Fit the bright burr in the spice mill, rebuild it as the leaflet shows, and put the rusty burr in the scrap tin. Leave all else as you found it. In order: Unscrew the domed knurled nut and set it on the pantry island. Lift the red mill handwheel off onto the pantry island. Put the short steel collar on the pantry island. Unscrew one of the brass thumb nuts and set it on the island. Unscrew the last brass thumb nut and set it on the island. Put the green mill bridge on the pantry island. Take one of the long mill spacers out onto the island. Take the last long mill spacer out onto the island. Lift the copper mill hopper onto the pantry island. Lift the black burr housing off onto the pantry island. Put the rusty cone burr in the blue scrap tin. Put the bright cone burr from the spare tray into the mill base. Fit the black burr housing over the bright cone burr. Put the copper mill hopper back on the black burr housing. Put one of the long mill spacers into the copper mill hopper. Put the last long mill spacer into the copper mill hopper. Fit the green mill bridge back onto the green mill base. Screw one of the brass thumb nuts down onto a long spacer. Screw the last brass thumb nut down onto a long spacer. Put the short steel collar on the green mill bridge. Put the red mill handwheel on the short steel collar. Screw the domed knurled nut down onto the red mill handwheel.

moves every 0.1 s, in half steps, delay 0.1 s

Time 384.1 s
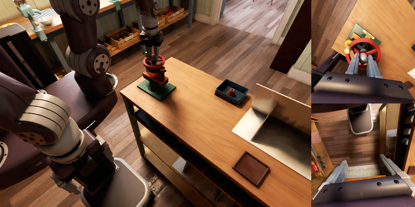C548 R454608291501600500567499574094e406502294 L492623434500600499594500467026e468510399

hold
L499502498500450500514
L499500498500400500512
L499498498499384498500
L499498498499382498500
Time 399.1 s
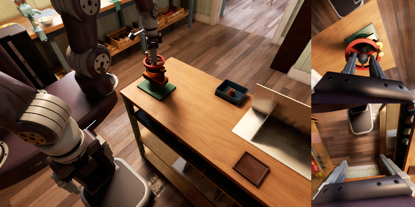C548 R454608291501600500567499574094e406502294 L492624434501600500476500597038e468510399

L499498498499384498500
L499498498499384498500
L499498498499382498500
L498498497499384498500
L498498497500384500500
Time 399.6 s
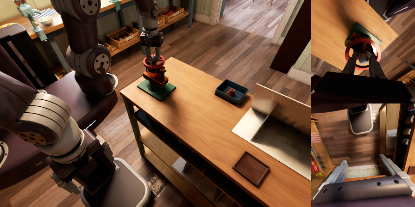C548 R454608291501600500567499574094e406502294 L492624434500600501402500520038e468510399

L499498498500384500500
L499498498501384497500
L499498498501400497462
L499498498500482500500
L499498498501570502500
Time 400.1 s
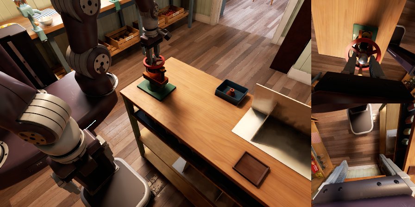C548 R454608291501600500567499574094e406502294 L492624434500600501435500424038e468510399

L499498498501610502500
L499500498500618500500
L499500498500616500500
L499500498501616502500
L499500498501618502500
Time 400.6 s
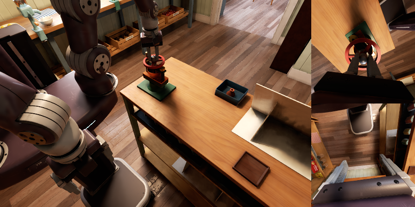C548 R454608291501600500567499574094e406502294 L492624434500600501400500505026e468510399

L499500498501618502500
L499500498501616502500
L499500498501616502500
L501500497501616502500
L501500497501618502500
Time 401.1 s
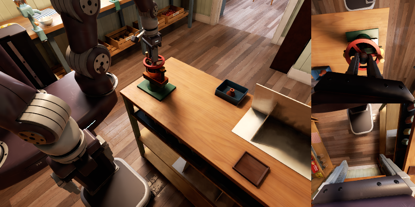C548 R454608291501600500567499574094e406502294 L492624434501600500461500592026e468510399

L499500498501618502500
L499500498501616502500
L499500498501616502500
L499500498500616500500
L499500498500618500500
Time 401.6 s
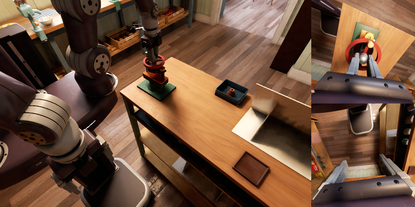C548 R454608291501600500567499574094e406502294 L492624434500600499566500575025e468511400

L499500498501618502500
L499500498503618501500
L499500498503610501500
L499498498501568502500
L499498498500522500500
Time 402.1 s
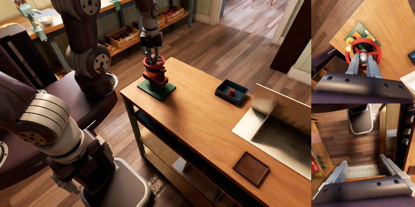C548 R454608291501600500567499574094e406502294 L492624434500600499597500475025e468511400

hold
hold
L499498498500450500514
L499498498500400500513
L499500498500384500500
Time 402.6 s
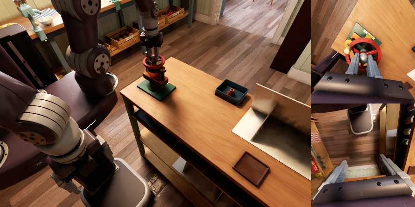C548 R454608291501600500567499574094e406502294 L492624434500600499598500480037e468511400

L499500498500384500500
L499498498499382498500
L499498498501382497500
L499498498500384500500
L499498498500384500500
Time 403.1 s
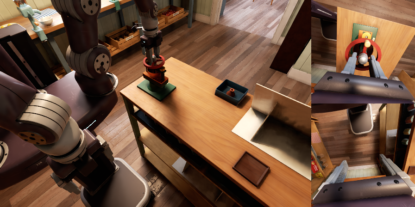C548 R454608291501600500567499574094e406502294 L492624434501600500561500580038e468511400

L499498498500384500500
L499498498499382498500
L499498498499384498500
L499498498499382498500
L499498498499382498500
